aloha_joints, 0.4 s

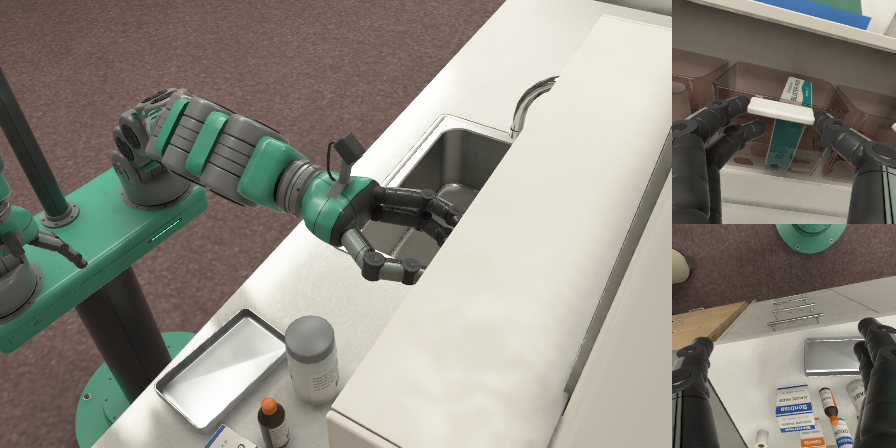R joints -3 -2 2 23 -4 31 -87, 414 -214 1161, 0 0 -100, 0 100 0, 126, tips 0 -75 146, 12 74 147, -12 74 147. L joints -2 21 -11 -3 -36 18 137, 963 14 1410, 99 14 -8, 15 -98 16, 47, tips 0 34 145, 12 -37 147, -12 -24 145. Camera 1163 -344 1865, -48 51 -71, 76 65 -5
[-0.042, 0.359, -0.200, -0.046, -0.636, 0.318, 2.397, 0.37, 0.000, 0.034, 0.145, 0.012, -0.037, 0.147, -0.012, -0.024, 0.145, -0.048, -0.028, 0.034, 0.400, -0.068, 0.541, -1.521, 1.00, 0.000, -0.075, 0.146, 0.012, 0.074, 0.147, -0.012, 0.074, 0.147]

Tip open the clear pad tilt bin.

[0.251, 0.338, -0.369, -0.056, -0.557, 0.342, 2.501, 0.24, 0.000, 0.017, 0.142, 0.012, -0.018, 0.143, -0.012, -0.019, 0.144, -0.049, -0.028, 0.034, 0.400, -0.068, 0.541, -1.520, 1.00, 0.000, -0.075, 0.146, 0.012, 0.074, 0.147, -0.012, 0.074, 0.147]
